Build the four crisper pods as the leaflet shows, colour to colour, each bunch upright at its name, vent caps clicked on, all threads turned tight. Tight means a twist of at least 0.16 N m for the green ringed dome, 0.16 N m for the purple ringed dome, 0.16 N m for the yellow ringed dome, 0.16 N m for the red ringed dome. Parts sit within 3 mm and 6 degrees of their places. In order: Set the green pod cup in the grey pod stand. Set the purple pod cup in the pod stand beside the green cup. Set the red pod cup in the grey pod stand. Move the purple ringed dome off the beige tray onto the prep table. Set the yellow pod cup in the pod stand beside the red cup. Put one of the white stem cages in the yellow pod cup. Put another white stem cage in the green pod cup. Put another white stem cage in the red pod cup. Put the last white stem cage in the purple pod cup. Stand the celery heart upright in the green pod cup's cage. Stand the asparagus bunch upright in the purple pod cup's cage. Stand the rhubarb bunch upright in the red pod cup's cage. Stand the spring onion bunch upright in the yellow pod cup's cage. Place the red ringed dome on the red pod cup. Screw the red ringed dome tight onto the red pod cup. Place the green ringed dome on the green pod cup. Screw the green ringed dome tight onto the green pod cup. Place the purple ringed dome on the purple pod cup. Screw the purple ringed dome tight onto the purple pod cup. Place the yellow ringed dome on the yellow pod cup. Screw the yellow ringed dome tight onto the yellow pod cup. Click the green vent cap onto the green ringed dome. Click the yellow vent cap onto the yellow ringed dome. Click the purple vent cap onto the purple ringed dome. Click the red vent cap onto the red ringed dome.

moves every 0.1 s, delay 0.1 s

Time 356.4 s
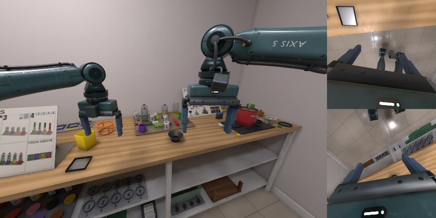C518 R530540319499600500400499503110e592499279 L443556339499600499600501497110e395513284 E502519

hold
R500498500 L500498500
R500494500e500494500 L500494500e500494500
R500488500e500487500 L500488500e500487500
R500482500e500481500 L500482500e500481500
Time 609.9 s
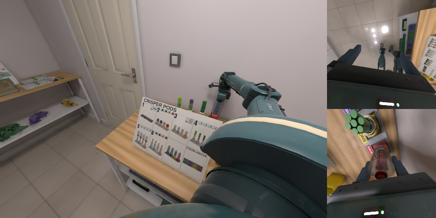C535 R594610407499600499567501575058e585550333 L382550273500600499575501566110e385506199 E459536

hold
hold
R501501502501500500500
hold
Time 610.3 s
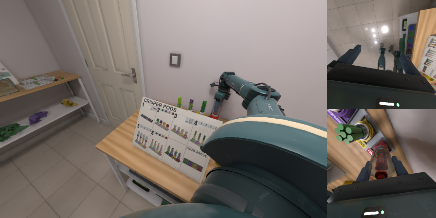C535 R594610407499600499574501568058e584550333 L382550273500600499575501566110e385506199 E459536

hold
R500501502501513499500
R500501502501524499500
R501501502501519499500
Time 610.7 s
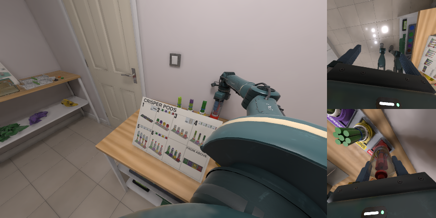C535 R594610407499600499584501554058e584550333 L382550273500600499575501566110e385506199 E459536

hold
hold
hold
R500500500500500500500
hold
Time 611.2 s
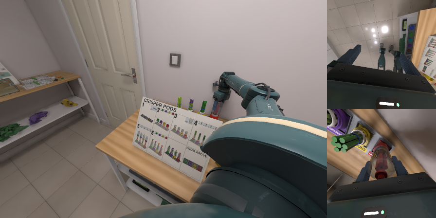C535 R594610407499600499587501549058e584550333 L382550273500600499575501566110e385506199 E459536

hold
hold
R500501500500500500513
hold
hold
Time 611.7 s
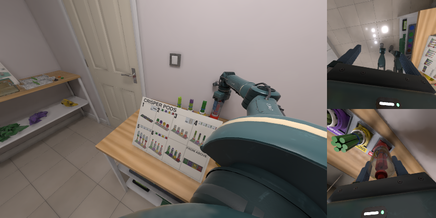C535 R594610407499600499587501549063e584550333 L382550273500600499575501566110e385506199 E459536

hold
R501497500
R501490501501500499500
R501479501
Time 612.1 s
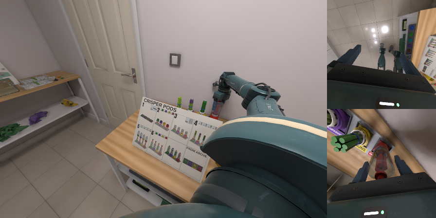C535 R594610407499600499587501549071e585549333 L382550273500600499575501566110e385506199 E459536

R501465499
R499455496
R496452491
R494459486
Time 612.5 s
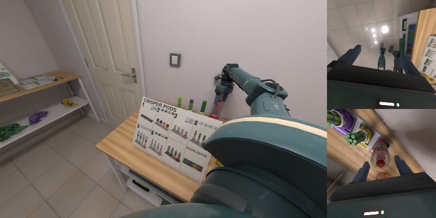C535 R594594406500600500587500549071e588544330 L382550273500600499575501566110e385506199 E459536

R493474482
R493491481
R495506487
R497512494
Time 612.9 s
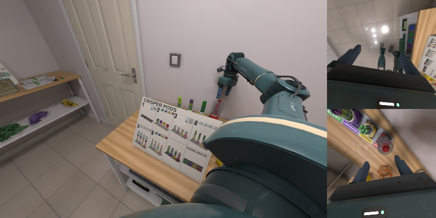C535 R591585398501600500587500549071e595541324 L382550273500600499575501566110e385506199 E459536

hold
R500502500
hold
hold
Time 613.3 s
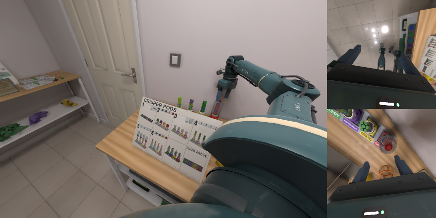C535 R591587398500600500587500549071e596541323 L382550273500600499575501566110e385506199 E459536

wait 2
B494497498
B482492493
B468486487
B456482482
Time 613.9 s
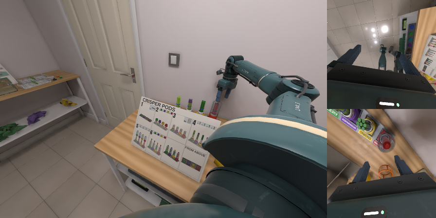C535 R591587397501600499587500549071e600541321 L382550273500600499575500566110e388506199 E459536

B449479480
B447477479
B451479480
B459482483
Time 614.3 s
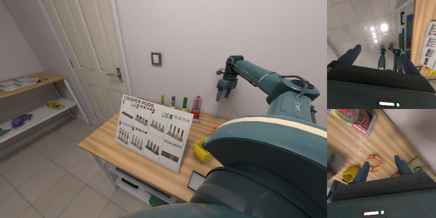C535 R591587398500600500587500549071e599541322 L382550273500600499575501566110e387506199 E459536

B471487488
B485493494
B492497497
B487493494
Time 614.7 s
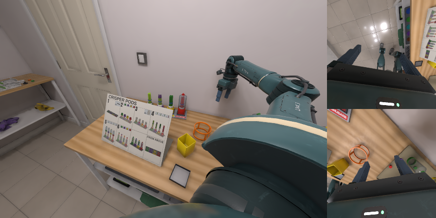C535 R591587398500600500587500549071e596541323 L382550273500600499575501566110e385506199 E459536

B474486489
B460478485
B452474482
B449473480
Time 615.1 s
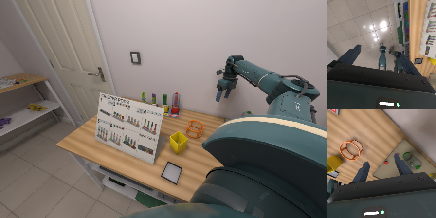C535 R591587398500600500587500549071e600541321 L382550273500600499575501566110e387506199 E459536

B451474481
B458477484
B469483488
B482491493
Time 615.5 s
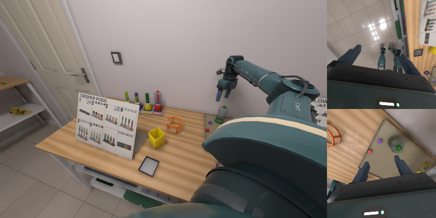C535 R591587398500600500587500549071e597541323 L382550273499600499575501566110e385506199 E459536

hold
hold
hold
hold
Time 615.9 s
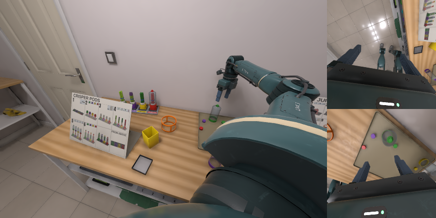C535 R591587398500600500587500549071e596541323 L382550273500600499575501566110e385506199 E459536

hold
hold
hold
R501493503502500501500
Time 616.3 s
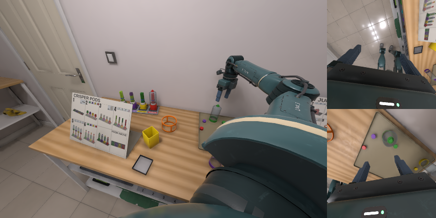C535 R591587398500600500587500549071e596541323 L382550273500600499575501566110e385506199 E459536

R503488508505500503505
R506492518512500507500
R509503528518501510500
R510523528518501510500
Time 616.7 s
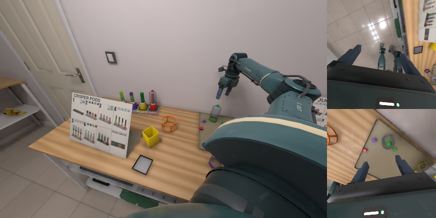C535 R593585405491598516588500548076e598540322 L382550273500600499575501566110e385506199 E459536

R508538521515501508500
R505539512509501504500
R503530505
R500519501
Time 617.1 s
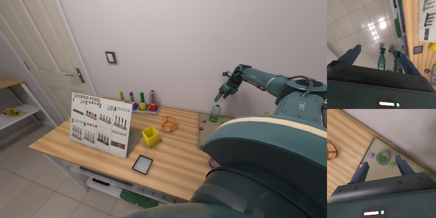C535 R595598411484594530588500547076e599540320 L382550273500600499575501566110e385506199 E459536

R500509500
R500503500
hold
hold
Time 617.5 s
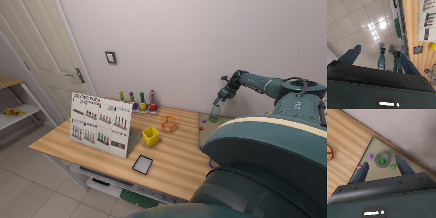C535 R595602411484594530588500547076e598540321 L382550273500600499575501566110e385506199 E459536

hold
hold
R500491500501503501500
R501482500501507501500
R501480500500518500500
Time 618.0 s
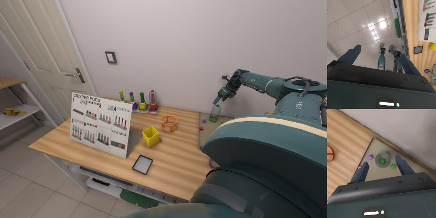C535 R596598411485594531590500543076e599539319 L382550273500600499575501566110e385506199 E459536

R501483501500529500500
R502490502500536500500
R502496502500538500500
R501503501500539500500
